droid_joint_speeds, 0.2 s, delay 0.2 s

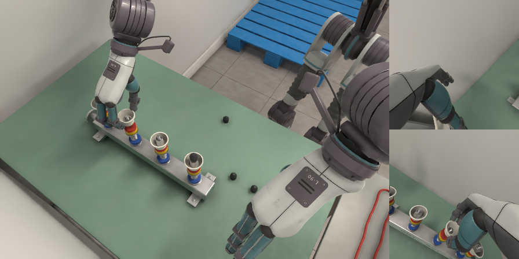R joints 112 51 -112 104 57 -45 55, 758 -201 189, 1 -1 -100, 97 26 0, 40, tips 21 26 153, 34 87 155, 8 86 154. L joints 66 43 -34 112 43 -95 39, 729 242 324, 0 0 -100, -100 0 0, 119, tips 21 13 152, 30 -130 154, 6 -130 154. Torso joints 523. Base. Camera 900 272 794, -35 -43 -83, -77 64 -2

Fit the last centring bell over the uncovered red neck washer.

[-0.05, -0.01, 0.00, -0.01, -0.05, 0.02, 0.03, 0.78, -0.005, -0.047, 0.005, 0.004, 0.034, 0.008, 0.001, 0.021, 0.006, 0.00, 0.00, 0.00, 0.00, 0.00, 0.00, 0.00, 0.00, 0.000, 0.000, 0.000, 0.000, 0.000, 0.000, 0.000, 0.000, 0.000, 0.000, 0.000, 0.000, 0.00]
